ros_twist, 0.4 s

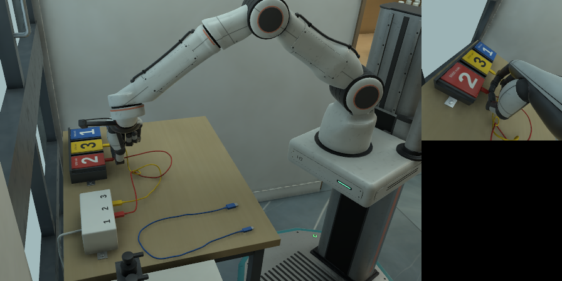R 593 -436 34, 2 -2 -100, -38 -93 1, 0, tips 24 58 156, 29 75 157, 9 64 91, -15 60 81, -31 58 73. Base. Camera 1056 572 773, -55 -66 -52, -78 62 4

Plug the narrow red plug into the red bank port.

twist: {linear: {x: -0.026, y: 0.028, z: 0.062}, angular: {x: 0.04, y: 0.04, z: 0.05}}
gripper: {position: 0.005}
thumb: {thumb_x: -0.003, thumb_y: -0.045, thumb_z: 0.012}
index: {index_x: -0.009, index_y: 0.043, index_z: 0.013}
middle: {middle_x: -0.002, middle_y: -0.002, middle_z: 0.022}
ring: {ring_x: 0.001, ring_y: -0.002, ring_z: 0.016}
little: {little_x: 0.000, little_y: -0.002, little_z: 0.012}
cmd_vel: {linear: {x: 0.000, y: 0.000}, angular: {z: 0.000}}
